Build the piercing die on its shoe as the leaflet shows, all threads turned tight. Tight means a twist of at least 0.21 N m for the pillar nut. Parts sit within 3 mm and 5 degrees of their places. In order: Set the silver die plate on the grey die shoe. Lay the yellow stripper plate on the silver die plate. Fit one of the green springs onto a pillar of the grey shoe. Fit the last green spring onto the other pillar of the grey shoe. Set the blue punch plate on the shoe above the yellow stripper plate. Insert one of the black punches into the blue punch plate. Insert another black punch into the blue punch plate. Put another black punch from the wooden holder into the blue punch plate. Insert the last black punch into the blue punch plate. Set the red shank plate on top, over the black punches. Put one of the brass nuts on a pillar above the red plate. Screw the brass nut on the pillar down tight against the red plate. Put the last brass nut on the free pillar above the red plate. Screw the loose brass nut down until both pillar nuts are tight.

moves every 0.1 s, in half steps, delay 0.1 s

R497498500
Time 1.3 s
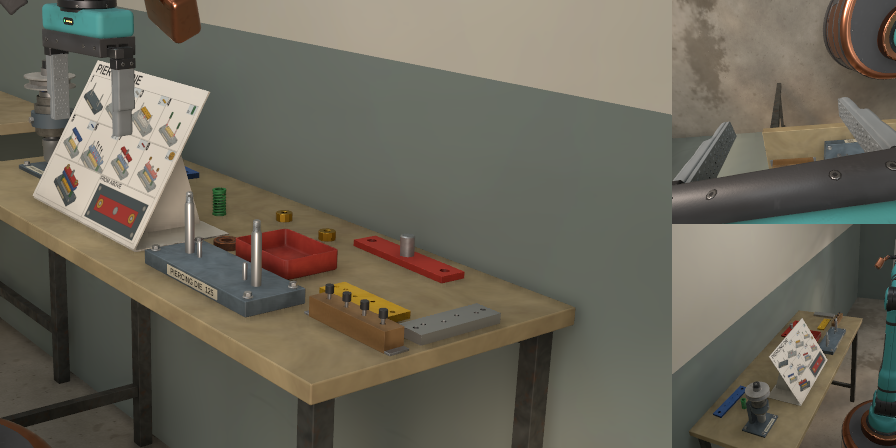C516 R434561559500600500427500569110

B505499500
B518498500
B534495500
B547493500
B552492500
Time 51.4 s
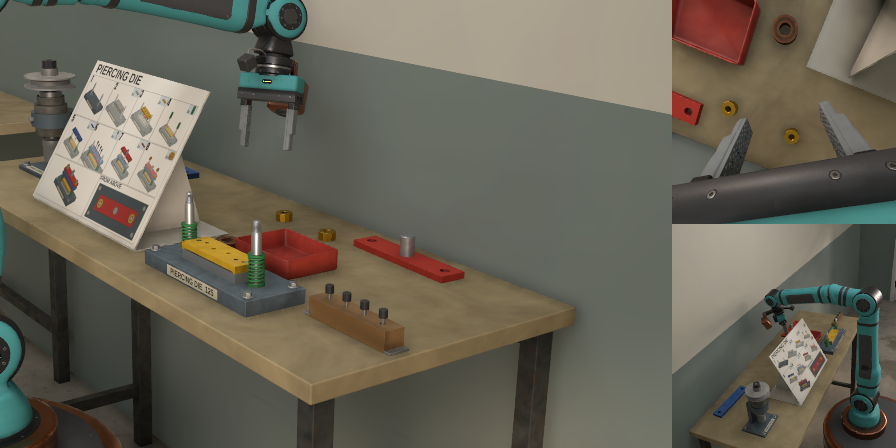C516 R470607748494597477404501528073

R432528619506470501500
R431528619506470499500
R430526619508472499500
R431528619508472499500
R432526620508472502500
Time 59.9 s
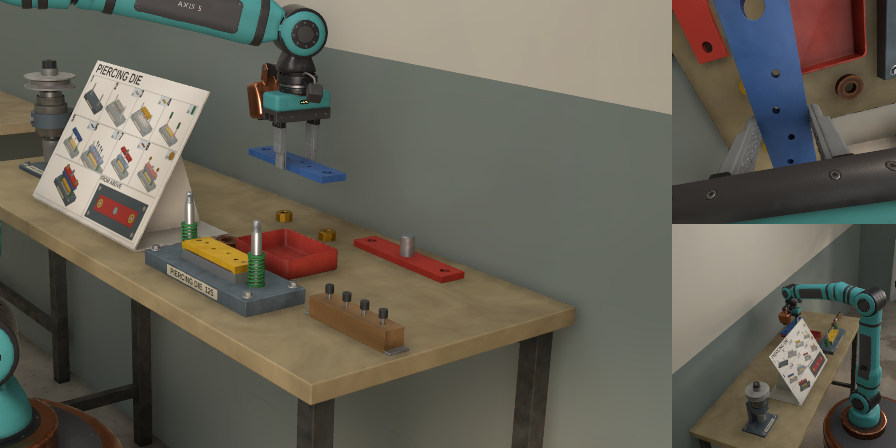C516 R486609724500600500419500442050

R495480366
R472482368498498499500
R452484373
R429488383498496499500
R415490394
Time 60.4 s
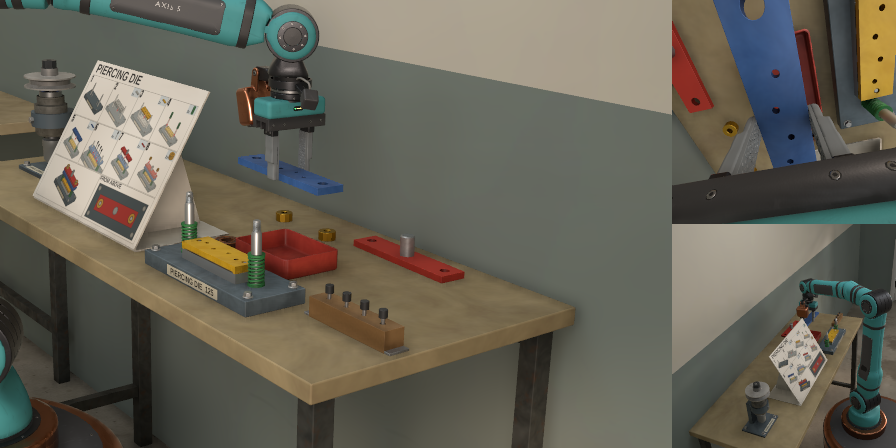C516 R482607695500600501420500440050

R407492400
R408492407498498499500
R419494418
R433498433497496500500
R456508456499498502500
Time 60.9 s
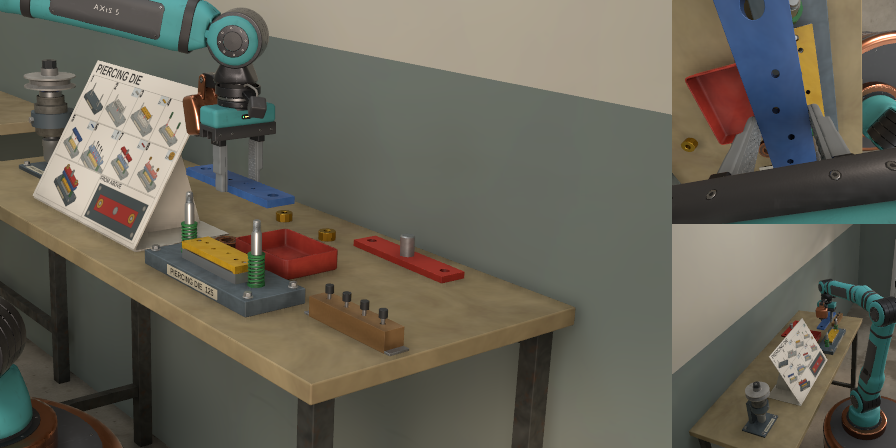C516 R464607674501600501421501438050

R476514476
R489512491
hold
hold
hold
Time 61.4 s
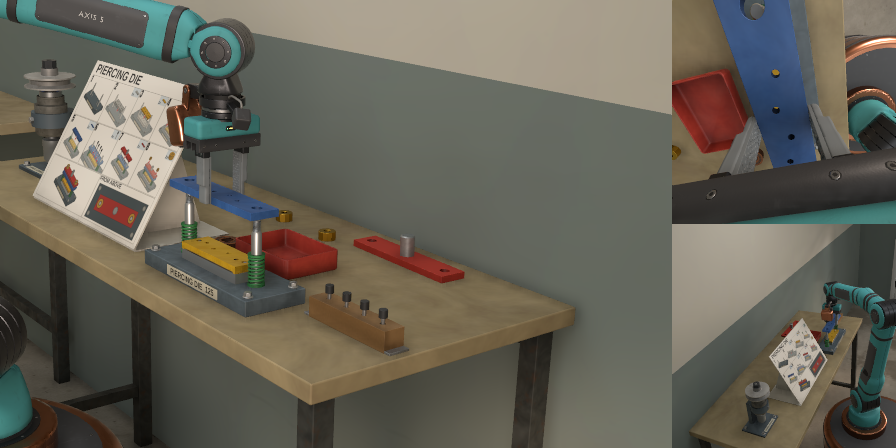C516 R459611670500600500422500438050

hold
hold
R497492500
R496492502
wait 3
R498500499
R498508499
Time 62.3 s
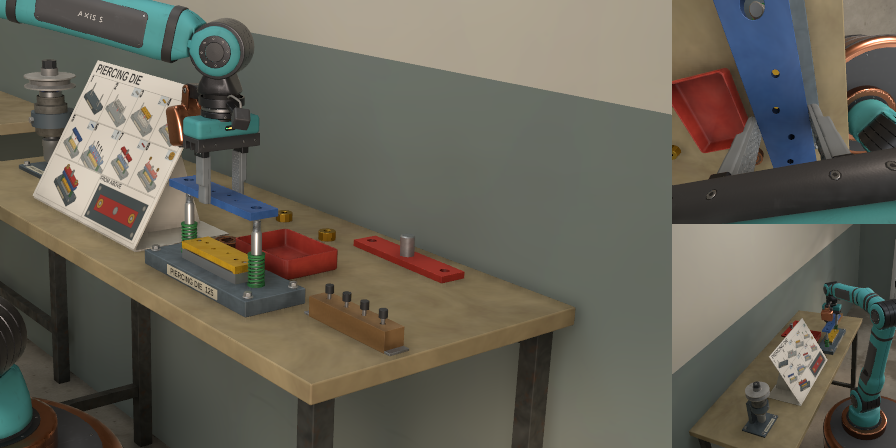C516 R459611670500600500422500438050

R497516500
R497520500
R497524500
R498530499
R497534500
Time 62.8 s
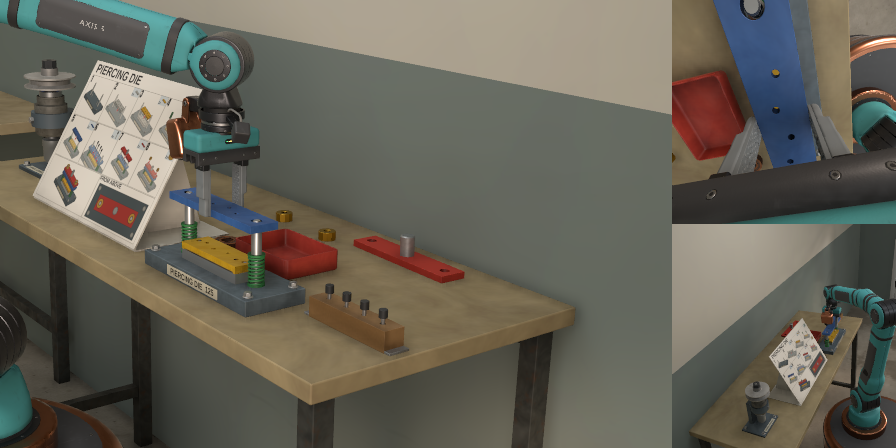C516 R459617670500600500422500438050

R497536500
R497532500
R497524500
R497512500
hold
